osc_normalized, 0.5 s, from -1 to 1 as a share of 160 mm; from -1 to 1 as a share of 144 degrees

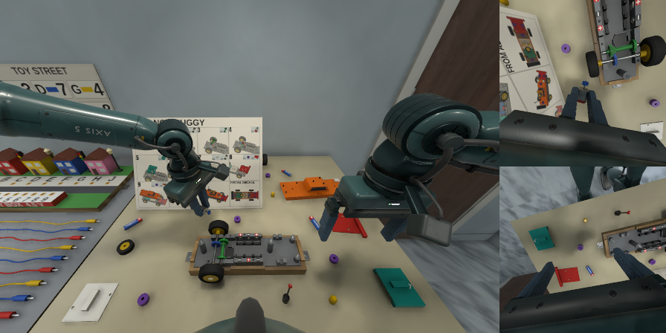R 301 -198 162, 1 0 -100, 0 100 0, 110. L 420 128 96, 6 -8 -100, -90 42 -8, 18. Base. Head 0 35. Camera 117 0 442, 82 0 -57, 0 -100 0

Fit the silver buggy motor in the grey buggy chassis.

[0.000, 0.000, 0.000, 0.000, 0.000, 0.000, -1.00, -0.236, -0.224, 0.056, 0.033, 0.012, 0.357, 0.83, 0.000, 0.000, 0.000, 0.000, 0.000]
